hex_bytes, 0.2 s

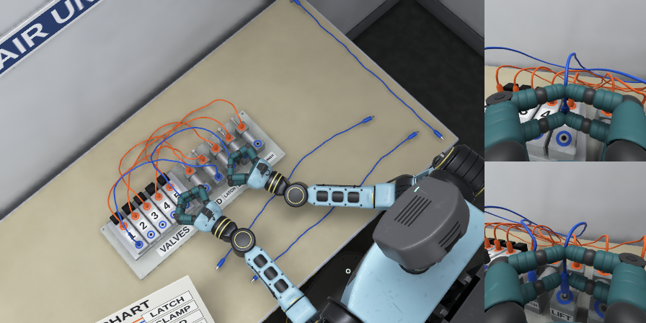R -115 1604 567, -87 -3 48, 49 -1 87, 0, tips 19 -6 109, 19 7 109, -19 11 108, -19 -12 108. L -243 1591 454, -80 4 60, 60 -2 80, 0, tips 19 6 109, 19 -6 109, -19 -7 107, -19 6 107. Base. Camera 1703, -4 94 33, 100 4 0

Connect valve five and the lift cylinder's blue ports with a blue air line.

7CB80680C800800800FFF800800800800800800800800800800800800800800800800800800FFF800800800800800800800800800800800800800800800
